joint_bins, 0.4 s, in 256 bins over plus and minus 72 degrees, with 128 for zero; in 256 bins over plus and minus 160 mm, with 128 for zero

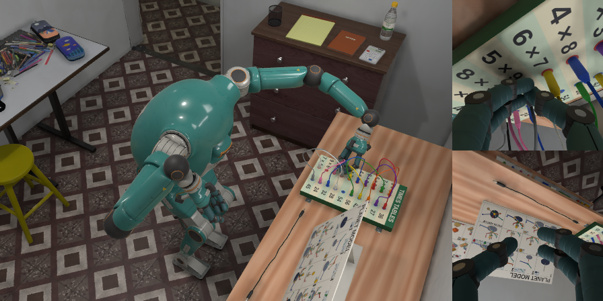R joints 14 89 70 118 111 -108 -81, 366 -397 1079, 46 21 -86, -49 87 -5, 22, tips 0 -20 145, 12 19 146, -12 19 146. L joints 104 65 -81 64 -47 74 -23, 614 210 814, -9 -58 -81, 82 -50 27, 0, tips 0 5 145, 12 -1 144, -12 -8 147. Torso joints 358. Base. Camera 768 -1097 2193, -33 61 -72, 88 48 0

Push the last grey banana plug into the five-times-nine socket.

128 128 128 128 128 128 128 46 128 128 128 128 128 128 128 128 128 127 127 128 127 128 128 128 0 128 120 122 128 134 124 128 134 124 128 128 128 128
